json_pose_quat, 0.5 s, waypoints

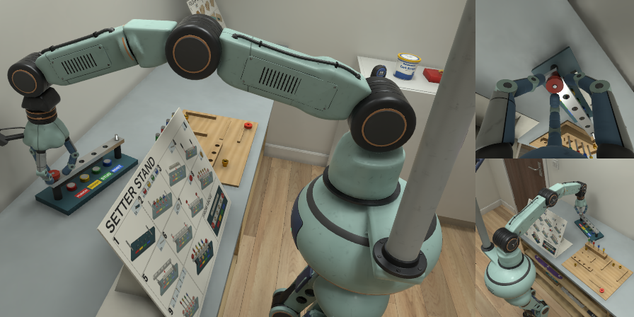R 691 58 99, 1 -1 -100, 22 -98 1, 36, tips 0 -26 146, 22 13 147, -22 13 147. Base. Camera 172 728 688, 10 -83 -56, -98 -18 10
{"arm": {"position": [0.691, 0.058, 0.099], "rotation": [0.007, 0.994, 0.111, 0.006], "gripper": 0.036, "thumb": [0.000, -0.026, 0.146], "index": [0.022, 0.013, 0.147], "middle": [-0.022, 0.013, 0.147]}, "base": [0.000, 0.000, 0.000]}

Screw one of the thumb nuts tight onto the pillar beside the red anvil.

{"arm": {"rotation": [0.006, 0.981, 0.192, 0.007], "gripper": 0.030, "thumb": [0.000, -0.022, 0.146], "index": [0.019, 0.011, 0.147], "middle": [-0.017, 0.010, 0.147]}}
